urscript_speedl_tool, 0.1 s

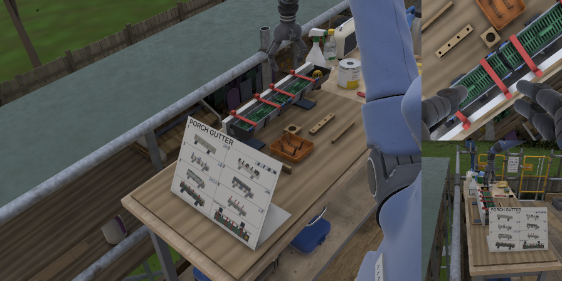R 214 761 1450, -4 100 -1, -100 -4 -6, 69, tips 0 -47 176, 15 45 178, -15 45 178. Base. Camera 1050, -8 61 79, 99 13 0

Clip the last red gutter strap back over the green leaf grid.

halt
